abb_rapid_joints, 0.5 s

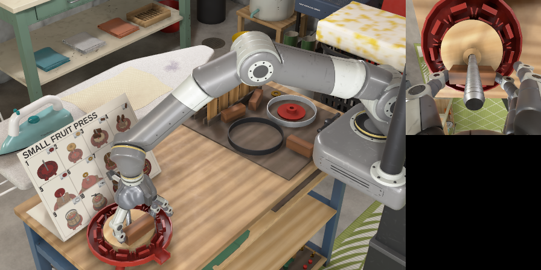R joints -57 62 -6 72 -8 54 125, 463 531 105, 1 -2 -100, 1 -100 2, 95, tips 0 -63 176, 30 95 176, 0 55 178, -30 95 176. Torso joints 931. Base. Camera -435 1197 1266, 55 -57 -61, -72 -69 0
MoveAbsJ [-57.0,62.0,-6.2,72.4,-8.4,54.3,124.7], vmax, fine, tool0;
g_MoveTo 94.6;
Set_thumb [0.0,-62.6,176.0];
Set_index [30.3,94.6,176.0];
Set_middle [0.0,55.3,178.1];
Set_ring [-30.3,94.9,176.4];
Set_torso [931.5];
Set_base [0.0,0.0,0.0];

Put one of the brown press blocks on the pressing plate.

MoveAbsJ [-57.0,62.0,-6.2,72.4,-8.4,54.2,124.8], vmax, fine, tool0;
g_MoveTo 103.1;
Set_thumb [0.0,-67.2,176.4];
Set_index [30.3,94.7,175.9];
Set_middle [0.0,60.6,178.0];
Set_ring [-30.3,94.8,176.5];
